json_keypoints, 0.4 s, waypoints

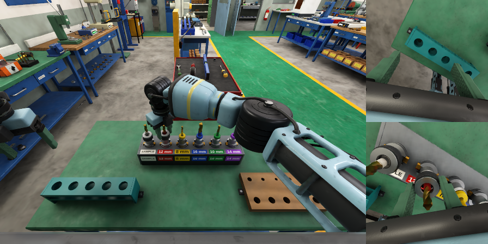R 511 78 159, 1 0 -100, 68 -73 1, 42. L 352 439 260, 1 1 -100, 35 -94 0, 90. Base. Head 0 42. Camera 93 0 600, 74 0 -67, 0 -100 0
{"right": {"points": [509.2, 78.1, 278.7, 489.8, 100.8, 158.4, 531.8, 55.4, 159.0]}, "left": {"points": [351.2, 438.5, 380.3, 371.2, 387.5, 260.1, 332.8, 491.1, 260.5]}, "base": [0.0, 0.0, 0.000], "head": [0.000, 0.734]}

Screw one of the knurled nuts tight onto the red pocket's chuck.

{"right": {"points": [510.7, 77.9, 269.4, 496.8, 100.1, 149.3, 528.0, 56.8, 149.5]}, "left": {"points": [351.3, 438.5, 380.1, 371.2, 387.5, 259.9, 332.8, 491.1, 260.4]}, "base": [0.0, -0.1, 0.000]}
